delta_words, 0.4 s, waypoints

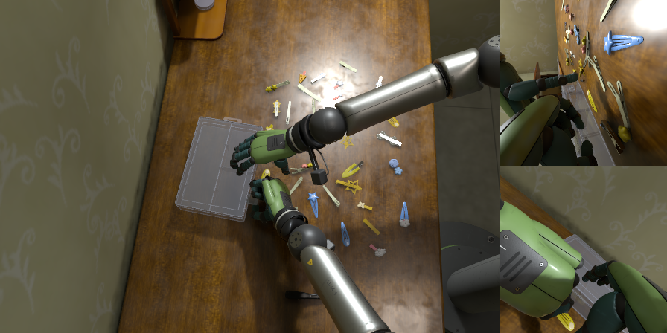R -44 966 362, -20 98 -6, -98 -20 -1, 96, tips 15 -13 123, 21 97 126, 4 107 125, -12 107 122, -29 105 102. L -65 983 298, -74 65 17, -21 1 -98, 10, tips 18 -29 107, 18 -63 108, 6 -44 74, -10 -40 66, -21 -39 60. Camera 1777, -7 93 36, 100 7 0

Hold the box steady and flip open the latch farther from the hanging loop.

R right 13 down 28 away 4 tipright 7 close 11t500501500i500494501m502477503l500500500 L left 1 down 2 tipaway 0 close 1t496500498i499498500m499500500r500500500l500500500
